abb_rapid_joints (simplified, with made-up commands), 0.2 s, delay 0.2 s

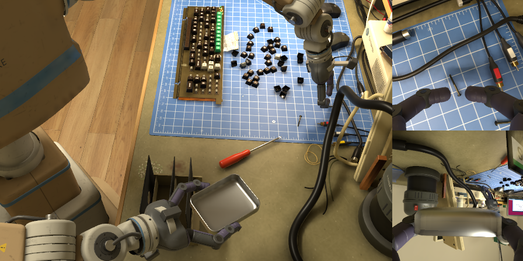R joints 75 -10 -86 46 -25 17 -27, 491 217 188, 14 91 -39, -99 15 0, 78, tips 0 -48 146, 0 47 147. L joints 90 70 -127 52 -36 14 -157, 400 718 38, 34 17 -92, 46 -89 0, 16, tips 0 17 130, 0 -16 130. Torso joints 511. Camera 728 -41 868, -46 40 -79, 66 75 0
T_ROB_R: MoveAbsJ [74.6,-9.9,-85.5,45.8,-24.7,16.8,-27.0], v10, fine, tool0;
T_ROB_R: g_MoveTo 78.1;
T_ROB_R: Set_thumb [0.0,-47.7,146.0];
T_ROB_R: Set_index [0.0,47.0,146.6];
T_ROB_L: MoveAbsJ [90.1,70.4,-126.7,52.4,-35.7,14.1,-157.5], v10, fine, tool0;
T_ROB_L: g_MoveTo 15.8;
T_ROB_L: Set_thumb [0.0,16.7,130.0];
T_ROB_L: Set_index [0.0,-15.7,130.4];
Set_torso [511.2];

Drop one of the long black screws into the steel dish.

T_ROB_R: MoveAbsJ [74.6,-9.9,-85.5,45.9,-24.6,16.8,-27.0], v10, fine, tool0;
T_ROB_R: g_MoveTo 63.3;
T_ROB_R: Set_thumb [0.0,-15.6,140.3];
T_ROB_R: Set_index [0.0,1.8,134.7];
T_ROB_L: MoveAbsJ [82.0,64.2,-124.8,43.6,-34.0,15.6,-147.6], v200, fine, tool0;
T_ROB_L: g_MoveTo 15.5;
T_ROB_L: Set_thumb [0.0,16.8,130.0];
T_ROB_L: Set_index [0.0,-15.5,130.2];
